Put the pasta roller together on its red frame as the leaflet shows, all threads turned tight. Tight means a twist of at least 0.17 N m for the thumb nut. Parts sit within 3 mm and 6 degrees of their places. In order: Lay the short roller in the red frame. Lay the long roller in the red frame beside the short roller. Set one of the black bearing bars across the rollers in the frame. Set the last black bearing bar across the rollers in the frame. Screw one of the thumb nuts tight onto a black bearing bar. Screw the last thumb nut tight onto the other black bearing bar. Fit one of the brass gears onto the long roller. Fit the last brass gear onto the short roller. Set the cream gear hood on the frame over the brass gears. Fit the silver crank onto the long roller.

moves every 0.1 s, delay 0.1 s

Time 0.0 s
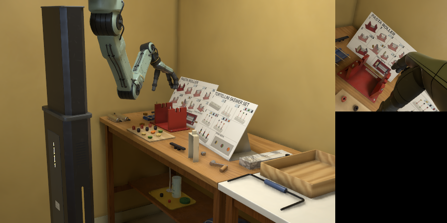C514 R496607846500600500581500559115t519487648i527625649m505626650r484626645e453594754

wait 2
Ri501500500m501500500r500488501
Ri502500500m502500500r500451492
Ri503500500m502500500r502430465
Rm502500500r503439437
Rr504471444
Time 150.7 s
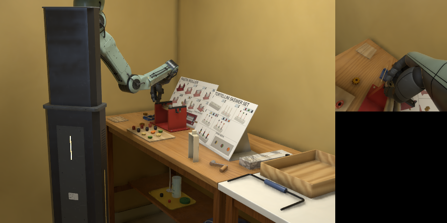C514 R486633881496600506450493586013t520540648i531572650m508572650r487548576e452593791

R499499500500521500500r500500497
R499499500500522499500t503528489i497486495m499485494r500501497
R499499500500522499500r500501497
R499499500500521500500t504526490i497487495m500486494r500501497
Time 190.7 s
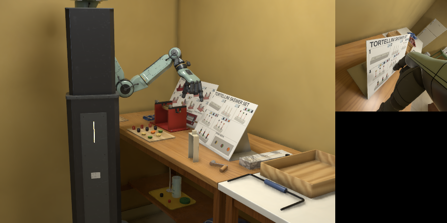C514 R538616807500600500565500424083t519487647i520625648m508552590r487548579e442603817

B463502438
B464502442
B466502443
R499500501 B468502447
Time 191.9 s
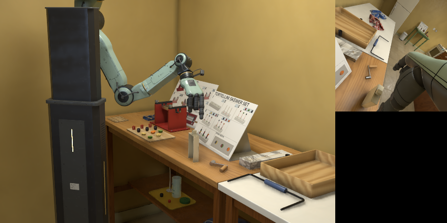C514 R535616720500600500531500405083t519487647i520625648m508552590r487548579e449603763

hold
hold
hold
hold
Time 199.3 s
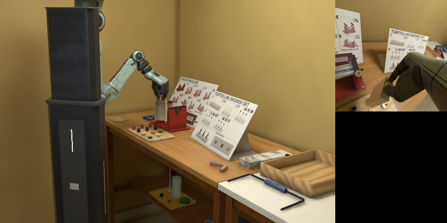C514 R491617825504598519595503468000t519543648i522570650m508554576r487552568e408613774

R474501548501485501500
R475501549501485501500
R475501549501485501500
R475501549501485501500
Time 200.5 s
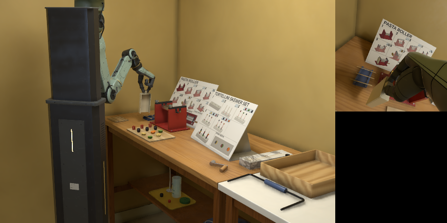C514 R469620890493599511593502537000t520542648i522570650m508554576r487552567e417609800

R542508527495491494500
R540510520495492495500
R529513511497495496500
R516515502
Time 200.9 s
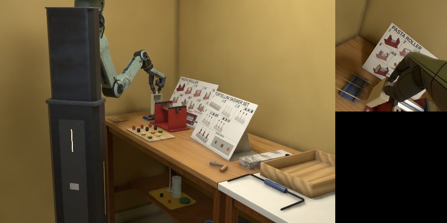C514 R487623901499600501587500549000t520542648i522570650m508554576r487552567e426603812

R506510498
R501503498
hold
hold
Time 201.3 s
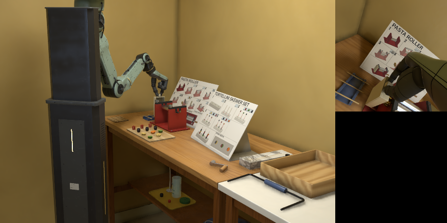C514 R489627900500600501587499550000t520542648i522570650m508554576r487552567e427603811

R502503498
R503505495501502499500
R505506491501503499500
R506505489
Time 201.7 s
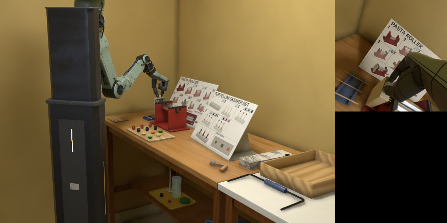C514 R490629899501600502588498548000t520542648i522570650m508554576r487552567e427604810

R506503489500501499500
R505502491
R504501493
R503500495
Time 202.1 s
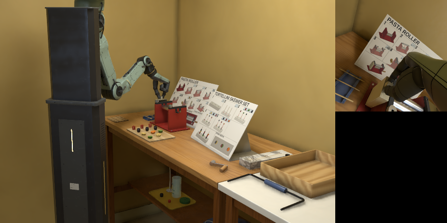C514 R493630895502600502588497547000t520542648i522570650m508554576r487552567e426605806

R502500497
hold
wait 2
R499501500
R499503500
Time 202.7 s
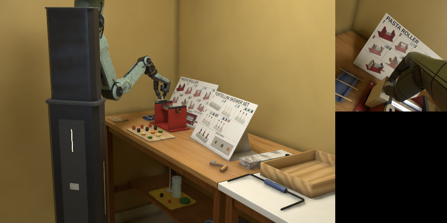C514 R493630894502600502588497547000t520542648i522570650m508554576r487552567e426605806

R499505500
R500506500
R500507500
R500506500
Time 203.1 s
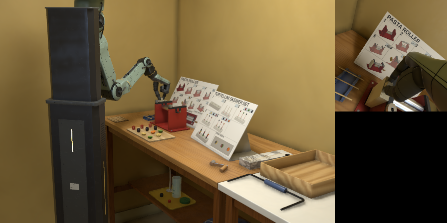C514 R493632894502600502588497547000t520542648i522570650m508554576r487552567e426606805

R500504500
R500502500
hold
hold
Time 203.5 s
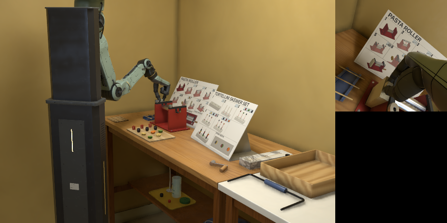C514 R493634894502600502588497547000t520542648i522570650m508554576r487552567e425606805

Rt502514495i502487495
R500500500t501505499i501495499
Rt500499500i500501500
hold
Rt500499500
Rt500499500i500501500
Rt500497500i499503500
Rt501492500i499507500m500498503r500499504
Rt500492500i499508500m500499505r500498506
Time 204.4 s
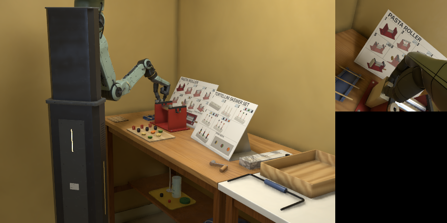C514 R493634894502600502588497547005t519540648i521573650m508554576r487552567e425606804

Rm500499510r500499507
Rr500499507
Rm500500504r500499506
Rm500500503r500499505
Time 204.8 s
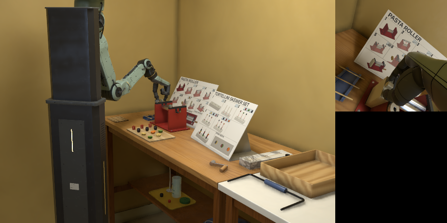C514 R493634894502600502588497547015t520532648i520580650m508552583r487550574e425606804

Rm500500503
hold
Rm500500503
hold
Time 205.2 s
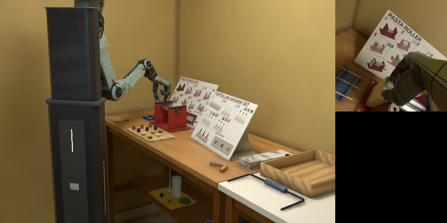C514 R493634894502600502588497547016t519532648i520581650m508552589r487549579e425606804

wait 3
R499494500
R499487500
R500481500
R500479500
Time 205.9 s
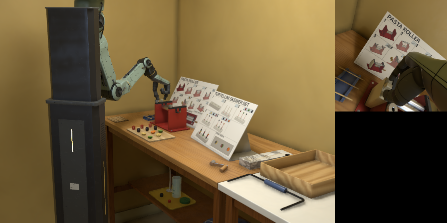C514 R493631894502600502588497547016t519532648i520581650m508552590r487549580e426606805

R500481500
R500487500
R500493500
hold
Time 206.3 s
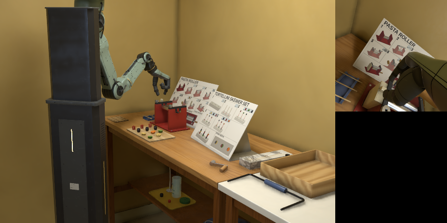C514 R493624894502600502588497547016t519532648i520581650m508552590r487549580e427604808

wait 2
Rt500499501i500502501
Rt500489502i500513502m499501511
Rt500474502i503526502m498517540
Rt500464500i507536499m496550556
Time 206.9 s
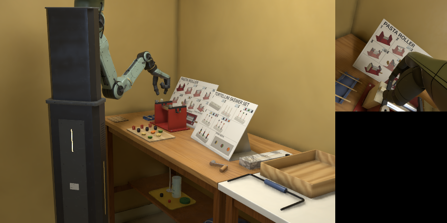C514 R493623894502600502588497547020t519529649i520585651m508552592r487549580e427604808

Rt500469498i507528498m498564545
Rt500479497i507517498m502555521
Ri505508498m503531503
Rm503513500
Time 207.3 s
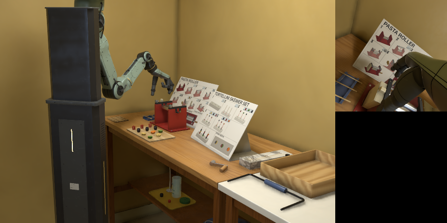C514 R493623894502600502588497547107t519491649i528622650m505612650r487549580e427604808

Ri501503499
R502500496500501500500t500504501i500498500m500495500
R504500489t500508501i500495500m500490500
R508499478500503500500t500511501i500491500m500488500
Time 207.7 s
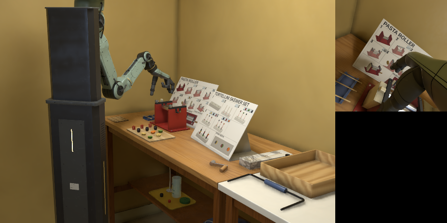C514 R493623893502600502588497547115t519488648i531622650m508624650r487549580e427604807

R513499465500505501500t500511500i500495498m500489500
R516499456500506501500t500510500m500489500
R517499452500507500500t500510500i500497499m500489500
R518499451499508500500t500511500i500494500m500489500
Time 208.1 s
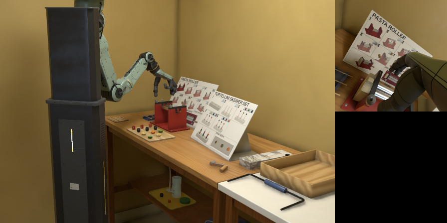C514 R498623879501600502591498541089t519502649i530611650m508609650r487549580e427607800

R518500451499507500500t500511500i500490500m500489500
R517501452499507500500t500510500i500489500m500489500
R518501452499507500500t500510500i500489500m500489500
R518502451499507500500t500510500i500489500m500489500
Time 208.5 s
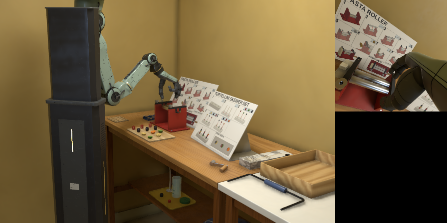C514 R506623857502600502595498530065t519515649i530602650m508595650r487549580e424610790

R518504451499508500500t500509500i500489500m500495500
R518505452499508500500t500509500i500489500m500495500
R517505452499507500500t500499500i500499500m500498500
R517506452499507500500t501506499i500497499m500493499r500500498
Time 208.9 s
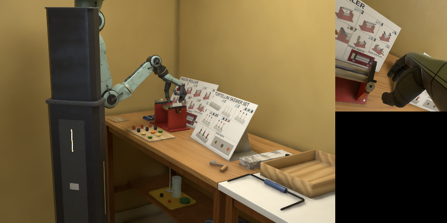C514 R513624837501600502598498520044t519525649i530590650m508586650r487549580e422611783

R517508452499507500500t500501500i500497500m500498500r500499500
R518508452499507500500t500502500i500498500m500499500
R518509452499508500500t500509498i500495499m500497499r500500499
R517510452499508500500t500501500i500498500m500501500r500500501
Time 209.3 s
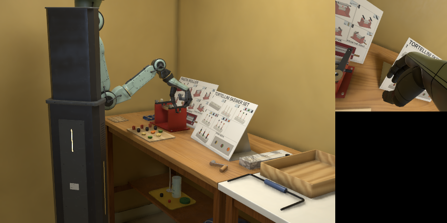C514 R521627813501600501600499509036t520528649i530585650m508582650r487548579e421612778

R517509453499507500500t500504499i500497499m500499499r500501500
R517509453499507500500t500496501i500500501m500503501r500500501
R517510452499507499500
R517510452499507499500
